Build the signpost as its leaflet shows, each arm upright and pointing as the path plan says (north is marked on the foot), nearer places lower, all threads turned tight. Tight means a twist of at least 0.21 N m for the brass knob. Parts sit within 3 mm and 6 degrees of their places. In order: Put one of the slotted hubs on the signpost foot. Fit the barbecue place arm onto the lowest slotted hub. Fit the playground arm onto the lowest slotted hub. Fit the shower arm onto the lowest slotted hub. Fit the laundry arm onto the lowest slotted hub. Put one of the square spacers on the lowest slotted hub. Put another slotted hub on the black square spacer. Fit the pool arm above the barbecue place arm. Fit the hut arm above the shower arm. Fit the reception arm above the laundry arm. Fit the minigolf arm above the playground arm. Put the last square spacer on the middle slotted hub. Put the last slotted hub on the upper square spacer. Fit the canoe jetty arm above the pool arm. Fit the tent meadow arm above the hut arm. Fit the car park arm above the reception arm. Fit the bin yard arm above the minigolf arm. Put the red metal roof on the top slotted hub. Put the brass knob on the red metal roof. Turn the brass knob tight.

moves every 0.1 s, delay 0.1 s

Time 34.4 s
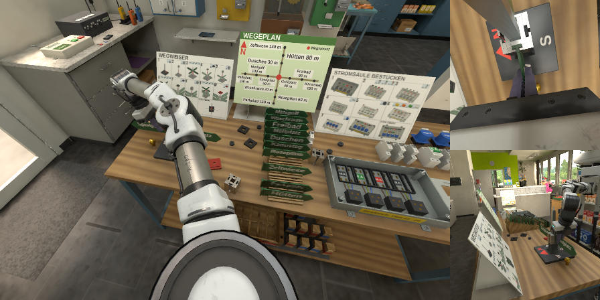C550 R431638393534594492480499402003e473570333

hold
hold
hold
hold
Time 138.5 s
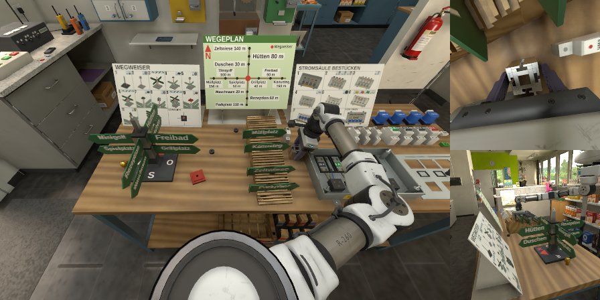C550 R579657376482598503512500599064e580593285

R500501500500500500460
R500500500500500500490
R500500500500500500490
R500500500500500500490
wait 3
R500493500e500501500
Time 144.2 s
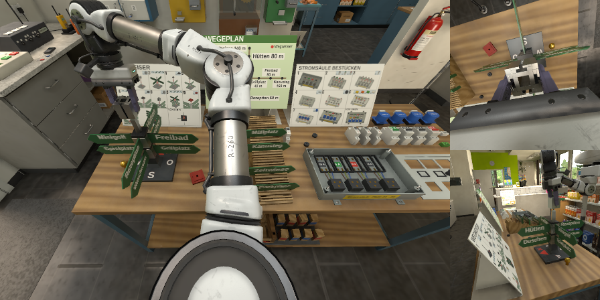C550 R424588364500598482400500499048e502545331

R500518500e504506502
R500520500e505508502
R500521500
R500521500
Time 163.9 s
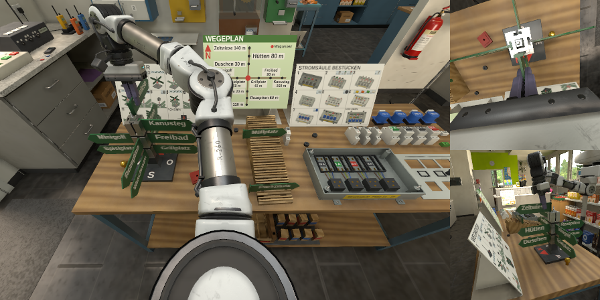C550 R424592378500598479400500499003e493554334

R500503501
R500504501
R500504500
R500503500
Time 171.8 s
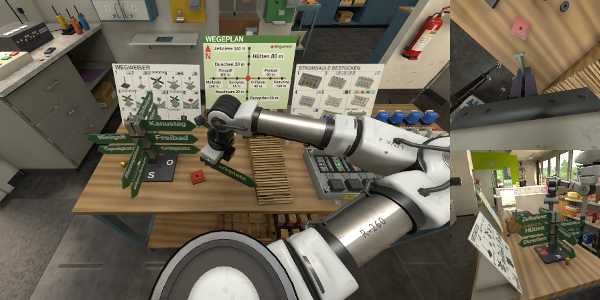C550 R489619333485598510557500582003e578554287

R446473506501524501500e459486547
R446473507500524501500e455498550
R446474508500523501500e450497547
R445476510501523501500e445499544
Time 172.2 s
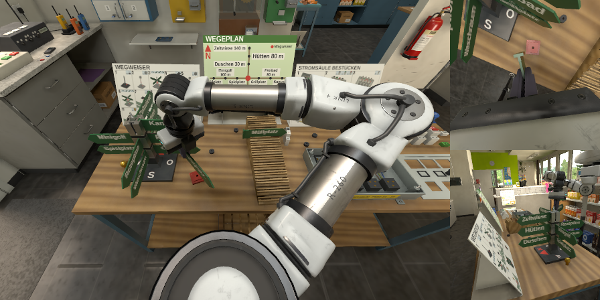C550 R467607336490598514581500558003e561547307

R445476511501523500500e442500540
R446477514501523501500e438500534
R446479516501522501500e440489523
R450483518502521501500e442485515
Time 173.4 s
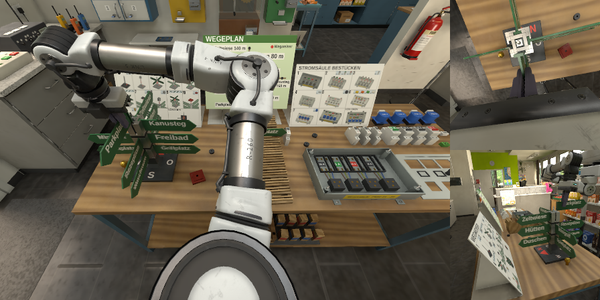C550 R424592350500598520600500501003e513546331

hold
R500501501
R500502500
R500504500
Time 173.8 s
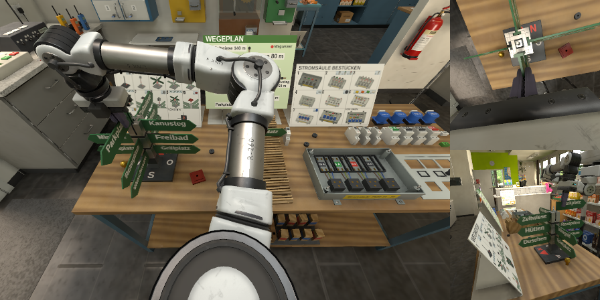C550 R425592351499598519600501501003e514546331

R500505500
hold
R500501500
hold
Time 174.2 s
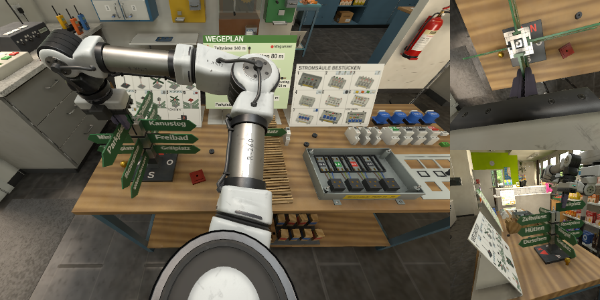C550 R425594351499598519600501501003e514547331

hold
R500506500
R500513500
R500518500
R500519500
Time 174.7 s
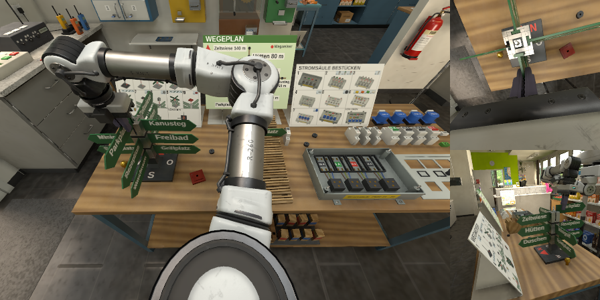C550 R425597351499598519600501501003e514548332

R500517500
R500514500
R500510500
R500507500500500500512
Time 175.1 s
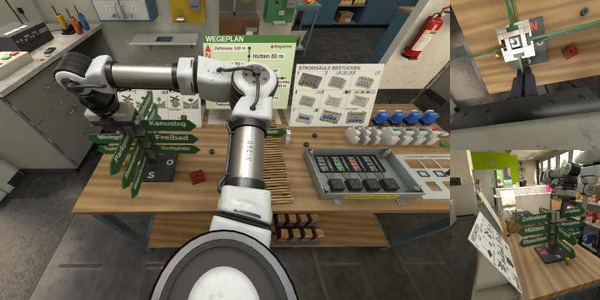C550 R425604351499598519600501501003e515551332

R500504500
R500501500
hold
hold
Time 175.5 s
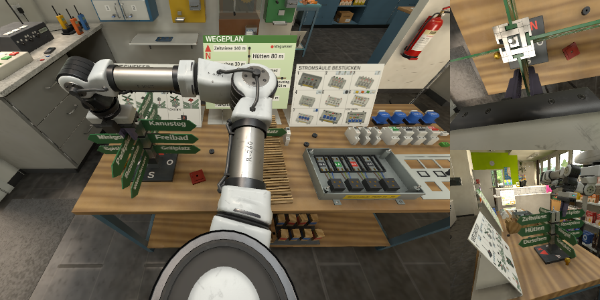C550 R425606351499598519600501501015e515552333

hold
R500492499
R500483497
R500472494
R503466493
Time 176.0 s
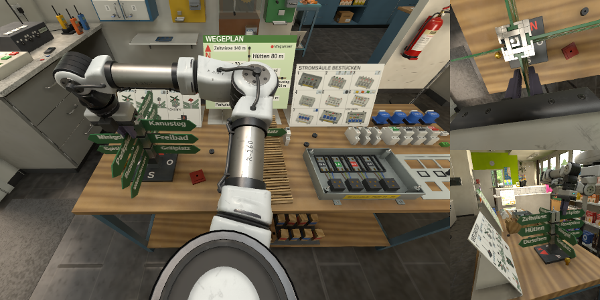C550 R425602350499598519600501501015e515550332

R514471498500496500500
R529482505500491500500
R545489512500487499500
R555491516500484499500e551512488
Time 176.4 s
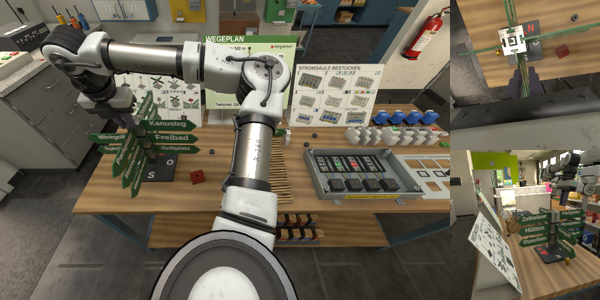C550 R430591350498598520600501507015e521546329

R558494518500481499500
R558498519500480500500
R558502520499479499500
R557505521499478499500
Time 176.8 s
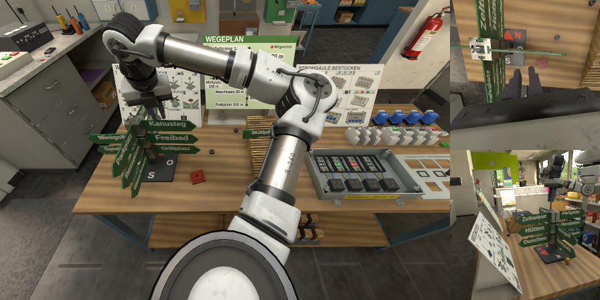C550 R451588356494598519596500529015e542552323

R555508523500477499500
R553511523500476499500
R552514523499476499500e526526483
R552516522499475499500e522528485
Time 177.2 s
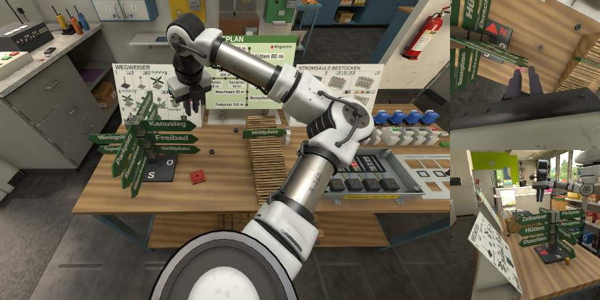C550 R477591366487598516579500561015e558561314

R551518522500475500500e519524485
R550520521500475500500e516521486
R549524519500474499500
R547526517500473499500
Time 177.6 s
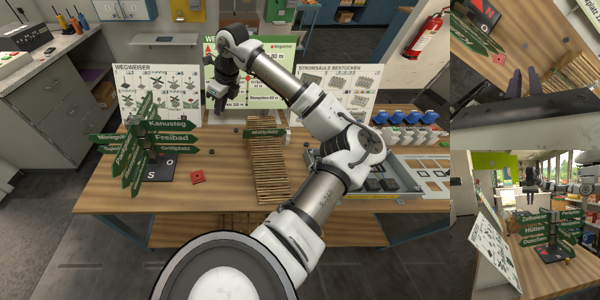C550 R498599375483598510552501585015e567572308

R545529515500473500500
R544532514500474500500
R540534512500476500500
R534532510500479500500
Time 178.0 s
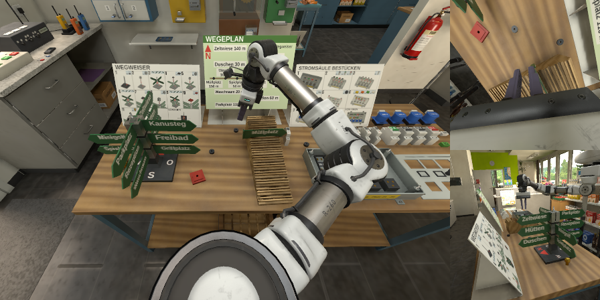C550 R517611381480598503517501599015e570579304

R523526506500486500500
R513519503501492500500
R505510501
hold
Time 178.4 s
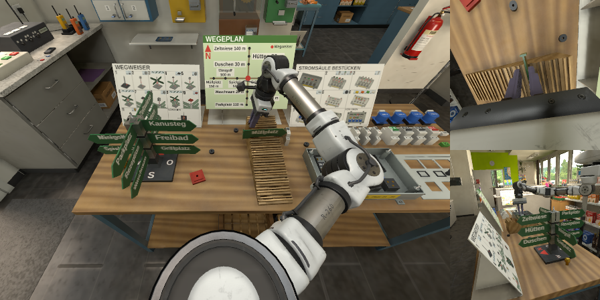C550 R527622384479598498495501600015e571584303

hold
hold
hold
R501504501
R502509501499500501500
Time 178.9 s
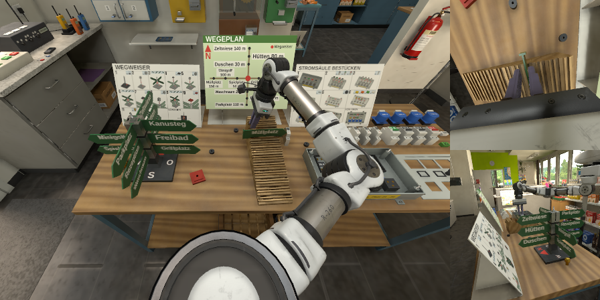C550 R528623384479598499494500600015e571585303

R502518500
R501524500
R501525500
R500522500500500500485
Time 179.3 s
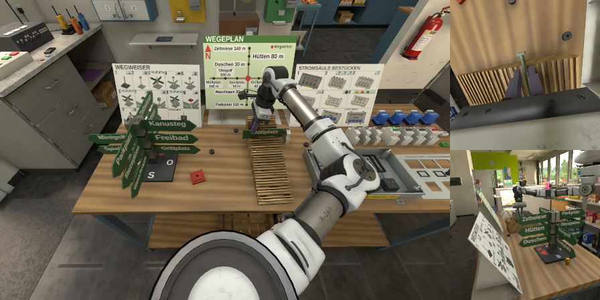C550 R528631384478598498494501600015e571588302

R500515500
R500507500
hold
hold
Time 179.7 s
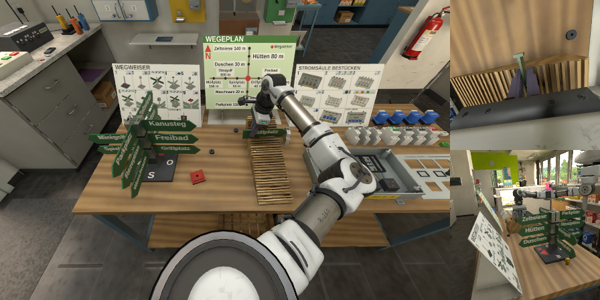C550 R528636384478598498494501600004e571591302

hold
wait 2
R500493500
R500484500500499500500
R499469499500495500500
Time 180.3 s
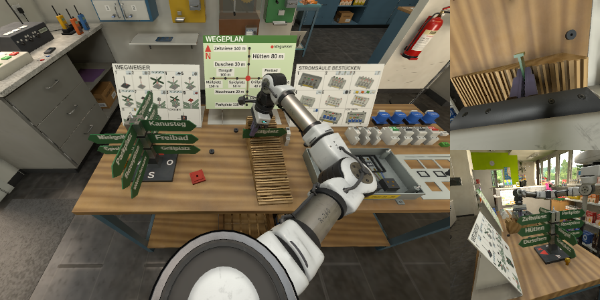C550 R528634384478598498494501600003e571591302

R498459497500489500500
R497455495500480499500e498466506
R497458493500472499500
R497461493500468499500e495451504
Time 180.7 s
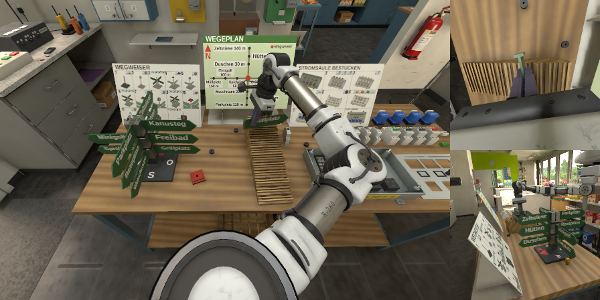C550 R528617383480598494473501596003e570581304

R497464493500467500500e493445503
R499464494500467500500e490445501
R499465495500467500500e487458503
R501465497499467500500e486472506
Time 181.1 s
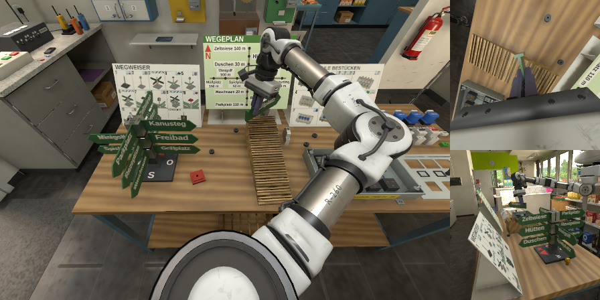C550 R527604380484598487436500577003e567561305

R501465497499467500500e485475506
R502465499499467500500e483473506
R503465500500467500500e484477506
R503466501500469500500
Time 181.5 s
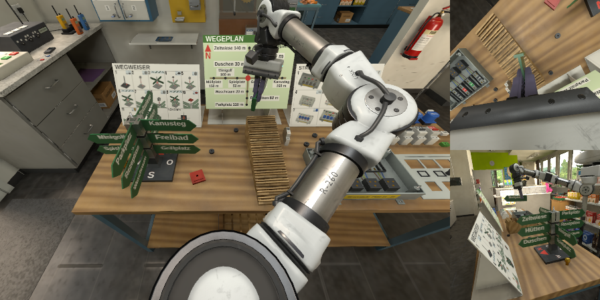C550 R528588379493598480406500534003e561549307

R504471502499473500500
R503479502499481500500
R502487502500488500500
R501494501
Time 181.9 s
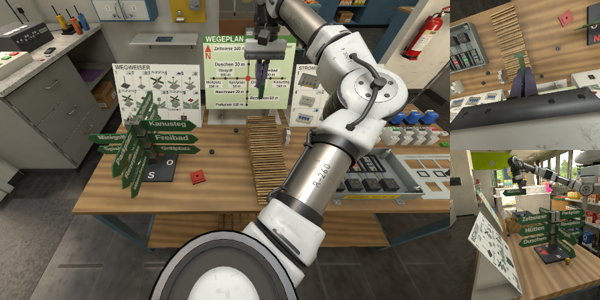C550 R529577380500598478400500500003e556543310

R501499500500498500500
hold
R500500500
hold
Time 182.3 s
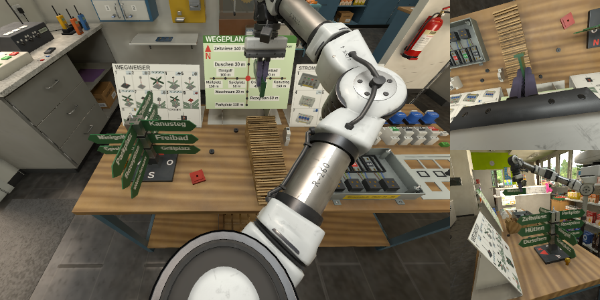C550 R529577380500598478400500497003e555543310

B499502500
B498505500
B497509500
B496513500
B494516500
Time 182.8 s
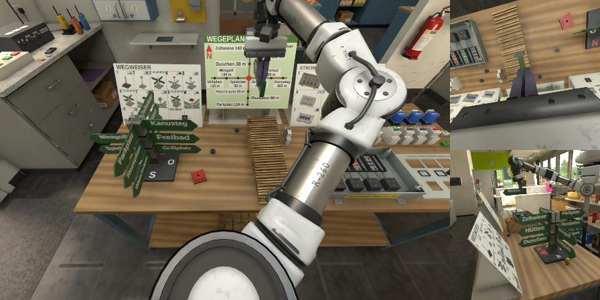C550 R529576380500598478400499497003e555543310

B492520500
B491523500
B490527500
B489529500
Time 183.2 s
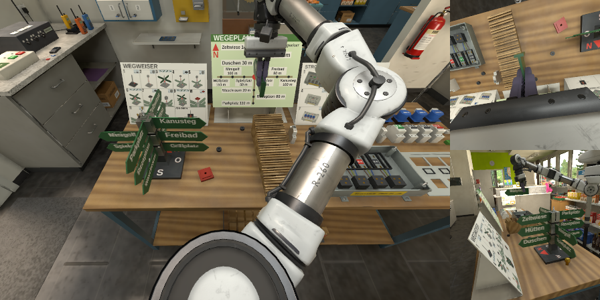C550 R529576380500598478400499497003e555543310

B488532500
B487535500
R500500500 B486538500
B486540500
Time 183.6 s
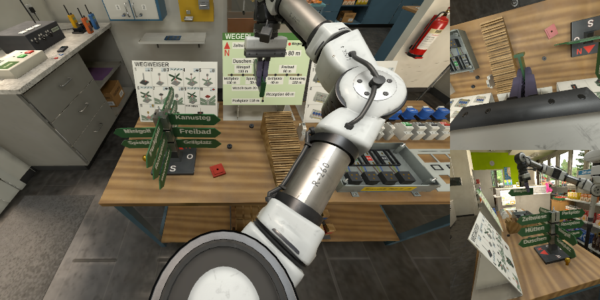C550 R529576380500598478400499497003e555543310

B485541500
B484543500
B483544499
B483545499
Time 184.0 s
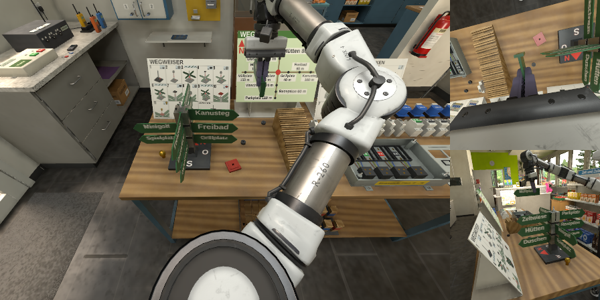C550 R529577380500598478400500497003e555543310

B483546500
B483547500
B483547500
B483546500
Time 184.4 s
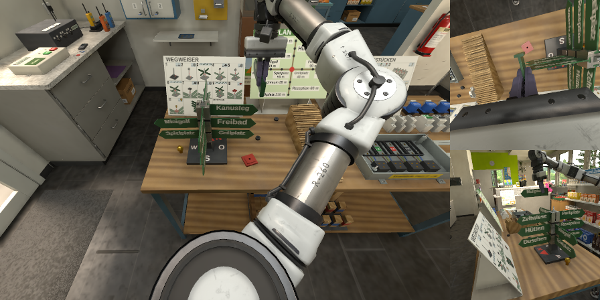C550 R529577380500598478400500497003e555543310

B483546500
B483545500
B484544500
B484543500
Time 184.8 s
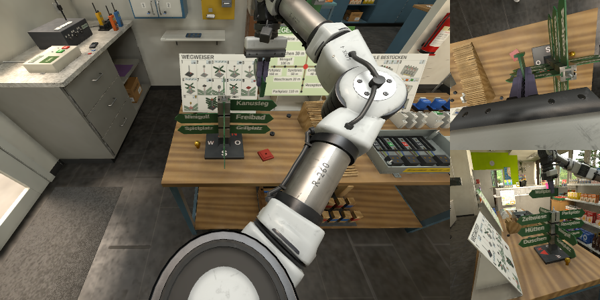C550 R529577380500598478400500497003e553543309

B485541500
B486539500
B487537500
B487534500
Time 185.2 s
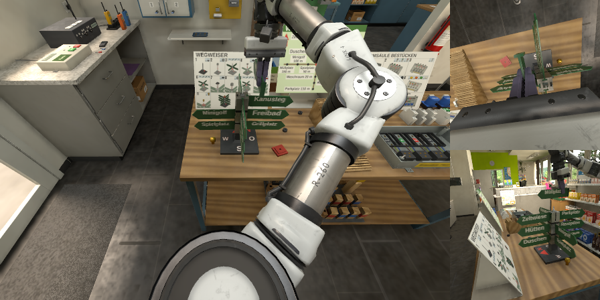C550 R529576380500598478400500497003e555543310

B488532500
B489529500
B490526500
B492522500
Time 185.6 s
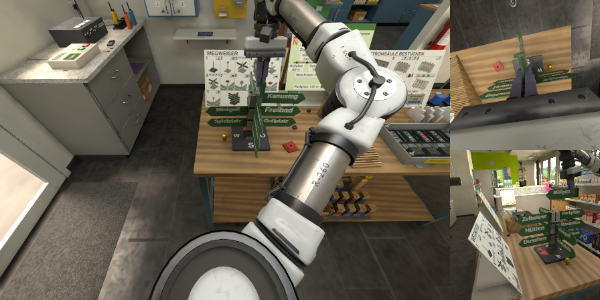C550 R529577380500598478400500497003e554543310

B493519500
B494515499
B495512500
B497508500
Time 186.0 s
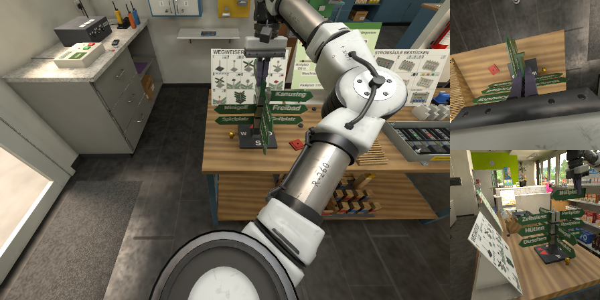C550 R529577380500598478400500497003e554543310

B499504500
hold
hold
hold
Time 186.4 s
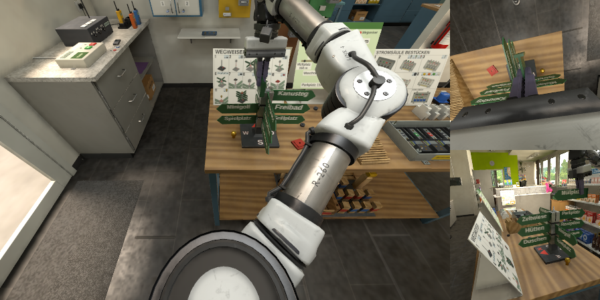C550 R529577380500598478400500497003e555543310

hold
R499496501500504500500
R499492502500509500500e496492499
R498490503501518500500e495490499
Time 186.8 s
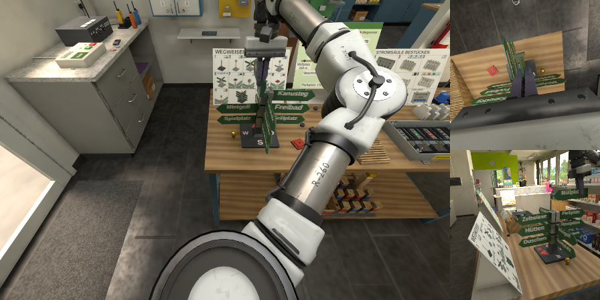C550 R529576381500598478400500499003e555543310

R496491505501527500500e496493499
R495493507501534500500e497496500
R495495508501537500500e499496499
R495496508501538500500e501496497
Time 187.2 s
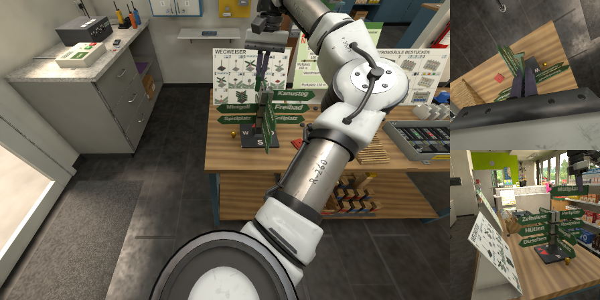C550 R528572383493598480406500534003e553540310

R496497508501538500500e502495496
R496498509501538500500
R496499509501538500500
R497500509501538500500
